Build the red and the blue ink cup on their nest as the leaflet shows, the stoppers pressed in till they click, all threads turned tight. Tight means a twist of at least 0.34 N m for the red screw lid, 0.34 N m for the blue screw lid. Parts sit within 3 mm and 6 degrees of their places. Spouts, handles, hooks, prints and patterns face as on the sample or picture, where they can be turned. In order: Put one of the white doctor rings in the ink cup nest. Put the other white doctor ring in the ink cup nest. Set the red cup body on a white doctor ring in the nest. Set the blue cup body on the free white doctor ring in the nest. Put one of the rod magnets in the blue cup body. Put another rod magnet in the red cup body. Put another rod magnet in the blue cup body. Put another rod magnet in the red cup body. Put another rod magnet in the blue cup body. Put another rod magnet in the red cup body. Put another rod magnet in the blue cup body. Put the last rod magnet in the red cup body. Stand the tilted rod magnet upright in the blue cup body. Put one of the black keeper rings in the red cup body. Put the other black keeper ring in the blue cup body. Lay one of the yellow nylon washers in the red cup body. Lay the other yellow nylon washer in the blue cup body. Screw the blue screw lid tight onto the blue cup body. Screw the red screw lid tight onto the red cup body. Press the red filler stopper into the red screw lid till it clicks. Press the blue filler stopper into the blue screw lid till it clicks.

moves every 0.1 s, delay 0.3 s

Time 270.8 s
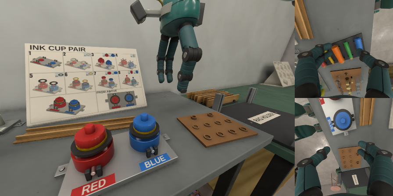C520 R515508303500600500479500598070t500456645i512543646m488543647e589461312 L418522269500600500519500402061t500540645i512462646m488461646e377458206 E477520

hold
hold
hold
hold
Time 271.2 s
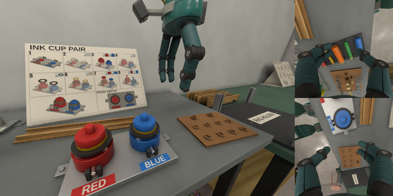C521 R513510306500600500480500598070t500456645i512543646m488543647e586464314 L415524272500600500518500402061t500540645i512462646m488461646e374460210 E477520

hold
hold
hold
hold
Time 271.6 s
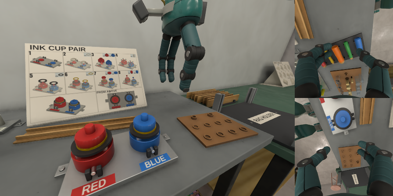C521 R513510306500600500480500598070t500456645i512543646m488543647e586464314 L415524272500600500518500402061t500540645i512462646m488461646e374460210 E477520

done
